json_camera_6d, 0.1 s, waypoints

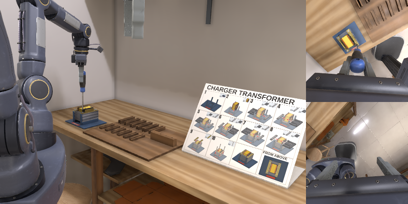R -40 -141 598, -3 97 25, 20 25 -95, 110. L -342 -110 1430, -6 97 24, 18 25 -95, 31. Base. Camera 493, 3 -97 -25
{"right": {"position": [-0.040, -0.141, 0.598], "rotation": [0.979, -0.019, 0.205, 0.203, 0.247, -0.947], "gripper": 0.110}, "left": {"position": [-0.342, -0.110, 1.430], "rotation": [0.981, 0.016, 0.193, 0.183, 0.250, -0.951], "gripper": 0.031}, "base": [0.000, 0.000, 0.000]}

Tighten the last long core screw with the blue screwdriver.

{"right": {"position": [-0.040, -0.141, 0.598], "rotation": [0.979, -0.020, 0.205, 0.203, 0.247, -0.947], "gripper": 0.110}, "left": {"position": [-0.341, -0.108, 1.431], "rotation": [0.941, 0.142, -0.307, -0.333, 0.224, -0.916], "gripper": 0.022}, "base": [0.000, 0.000, -0.001]}
